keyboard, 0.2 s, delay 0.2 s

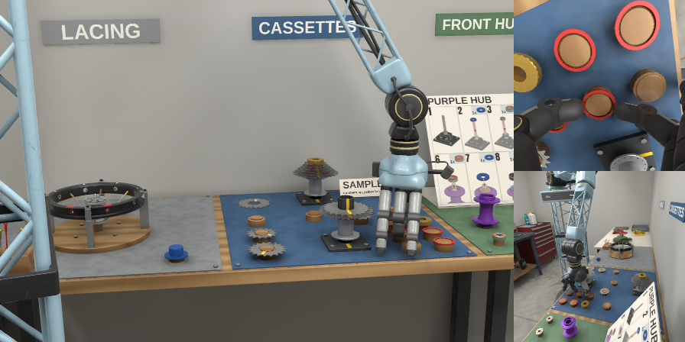R 305 469 1346, 0 100 0, -30 0 -95, 34, tips 0 -31 158, 30 107 171, 0 27 160, -30 104 172. Base. Camera 489, 0 24 97, 100 2 0

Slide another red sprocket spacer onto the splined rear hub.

> a6 r31 s1 x15 index 0 -6 2 ring 0 -3 2
